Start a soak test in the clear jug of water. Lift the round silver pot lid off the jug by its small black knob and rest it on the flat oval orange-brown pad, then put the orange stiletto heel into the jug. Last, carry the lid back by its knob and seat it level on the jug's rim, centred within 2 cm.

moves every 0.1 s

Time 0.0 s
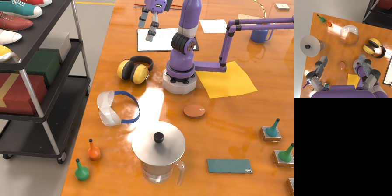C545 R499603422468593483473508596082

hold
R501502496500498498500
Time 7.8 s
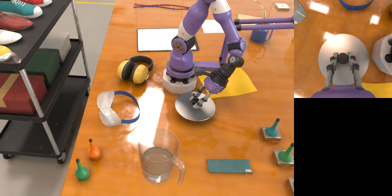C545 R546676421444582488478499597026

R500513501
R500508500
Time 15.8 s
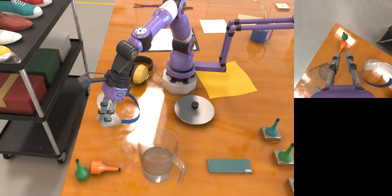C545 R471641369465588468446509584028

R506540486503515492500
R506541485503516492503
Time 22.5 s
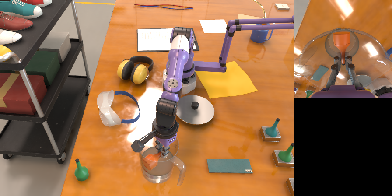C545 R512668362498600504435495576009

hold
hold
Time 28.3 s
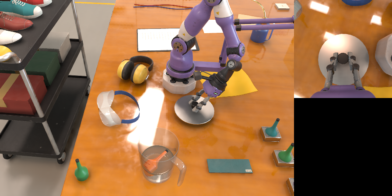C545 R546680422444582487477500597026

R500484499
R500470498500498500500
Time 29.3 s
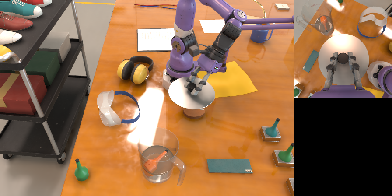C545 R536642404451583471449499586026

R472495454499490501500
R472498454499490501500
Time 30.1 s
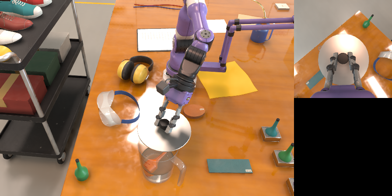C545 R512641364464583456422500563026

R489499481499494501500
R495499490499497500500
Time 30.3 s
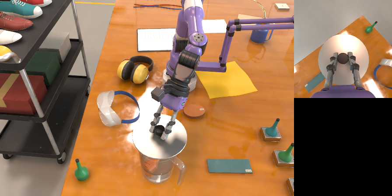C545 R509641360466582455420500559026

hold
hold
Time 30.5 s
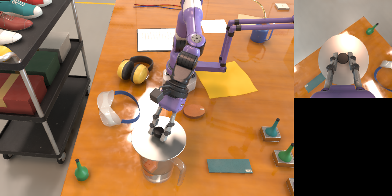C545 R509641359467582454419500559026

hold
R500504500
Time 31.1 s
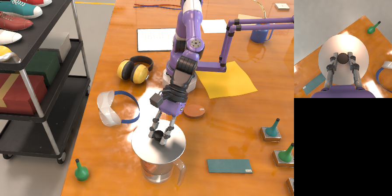C545 R509645359466582454419500559026

R500506500
R500503500
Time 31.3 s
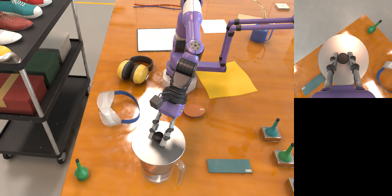C545 R509647359467582454419500559026

hold
hold
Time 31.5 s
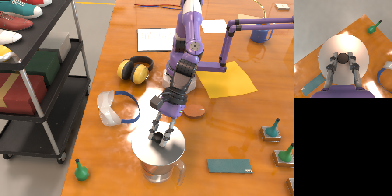C545 R509647359466582453419500559026

R500501500500500500532
hold
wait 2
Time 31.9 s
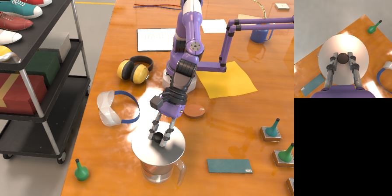C545 R509647359466582453419500559028

hold
hold
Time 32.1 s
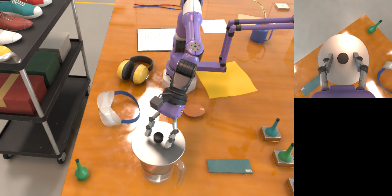C545 R509647359466582453419500559059

R500499501
R502495503
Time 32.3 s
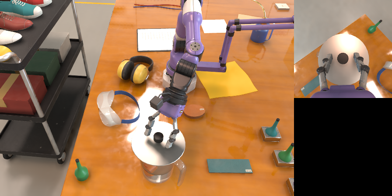C545 R509647359466582453419500559058

R505490506500500500510
R508480513500501499500
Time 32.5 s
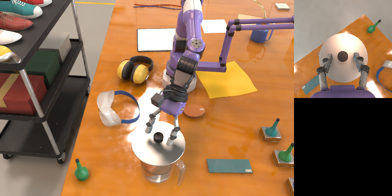C545 R510645361466582453419500559058

R510473520500502499520
R510472525499502499500
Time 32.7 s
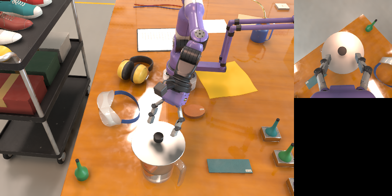C545 R512639365466582453420501560074

R508475527499502499508
R505482522
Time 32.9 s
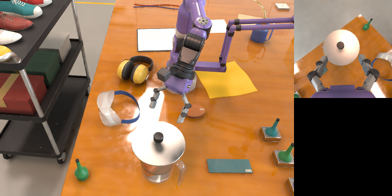C545 R514633371466581453421502561082

R503489514
hold
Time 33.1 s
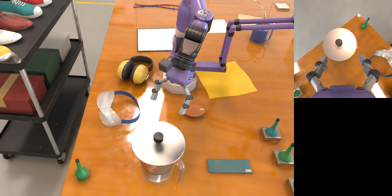C545 R515631374466581453421503561082

R501499502
hold
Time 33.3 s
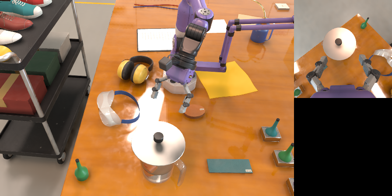C545 R515631375466582453421502561082

R500500500
hold
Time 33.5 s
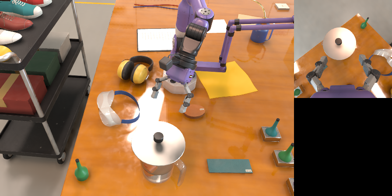C545 R515630375466582453421502561082

hold
hold
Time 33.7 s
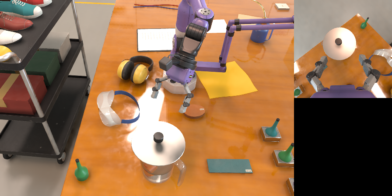C545 R515631375466582453421502561082

hold
hold
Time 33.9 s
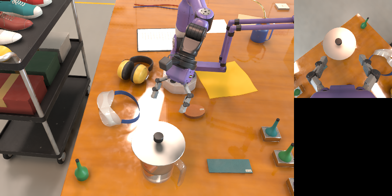C545 R515631375466582453421502561082

hold
hold
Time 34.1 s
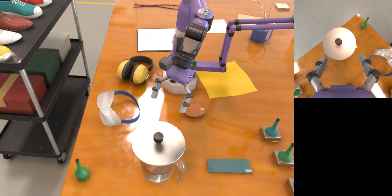C545 R515631375466582453421502561082

done
